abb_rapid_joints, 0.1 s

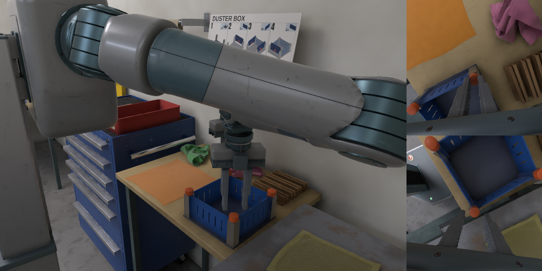R joints 71 62 -101 143 63 -81 24, 353 -278 984, 0 0 -100, 87 -50 0, 41. L joints 68 9 -88 99 -112 92 -10, 502 -69 970, 0 0 -100, 99 -17 0, 17. Torso joints 877. Base. Camera -95 -774 1428, 54 77 -36, 82 -57 1
T_ROB_R: MoveAbsJ [71.4,61.9,-101.1,142.8,62.5,-80.8,23.8], vmax, fine, tool0;
T_ROB_R: g_MoveTo 41.1;
T_ROB_L: MoveAbsJ [67.9,8.5,-88.3,99.2,-112.2,91.5,-9.6], vmax, fine, tool0;
T_ROB_L: g_MoveTo 16.9;
Set_torso [876.8];
Set_base [0.0,0.0,0.0];

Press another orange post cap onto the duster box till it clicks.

T_ROB_L: MoveAbsJ [67.9,8.4,-88.3,99.1,-112.1,91.6,-9.6], vmax, fine, tool0;
T_ROB_L: g_MoveTo 0.0;
Set_base [-0.1,0.0,0.0];
